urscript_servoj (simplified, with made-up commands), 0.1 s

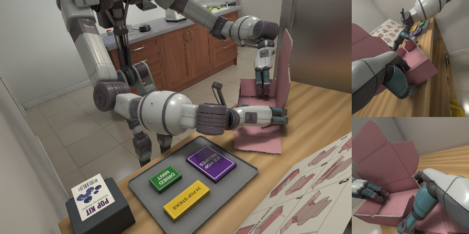R joints 50 11 -23 63 83 -68 -1, 778 46 923, -41 76 -51, 88 47 -1, 119, tips 23 -21 146, 31 144 143, 6 143 148. L joints 40 47 -32 100 72 -58 -34, 684 237 916, 15 -6 -99, -53 84 -13, 36, tips 22 -33 152, 30 -89 155, 6 -88 154. Torso joints 545. Base. Camera 1120 -558 1363, -68 49 -54, 65 75 -14
right: servoj([0.8758, 0.1891, -0.4026, 1.1041, 1.4426, -1.1792, -0.0142])
right: rq_move(0)
right: set_thumb([0.023, -0.021, 0.146])
right: set_index([0.031, 0.144, 0.143])
right: set_middle([0.006, 0.143, 0.148])
left: servoj([0.6997, 0.8153, -0.5510, 1.7416, 1.2625, -1.0197, -0.5972])
left: rq_move(179)
left: set_thumb([0.022, -0.033, 0.152])
left: set_index([0.030, -0.089, 0.155])
left: set_middle([0.006, -0.088, 0.154])
set_torso([0.545])
set_base([0.000, 0.000, 0.0000])

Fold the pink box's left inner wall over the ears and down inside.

right: servoj([0.8834, 0.1867, -0.4036, 1.0899, 1.4484, -1.1910, -0.0155])
right: set_thumb([0.024, -0.003, 0.151])
right: set_index([0.030, 0.138, 0.146])
right: set_middle([0.006, 0.128, 0.151])
left: servoj([0.6945, 0.8196, -0.5464, 1.7406, 1.2713, -1.0172, -0.6013])
left: rq_move(195)
left: set_thumb([0.022, -0.038, 0.151])
left: set_index([0.030, -0.085, 0.154])
left: set_middle([0.006, -0.086, 0.154])
set_base([0.000, 0.000, 0.0002])
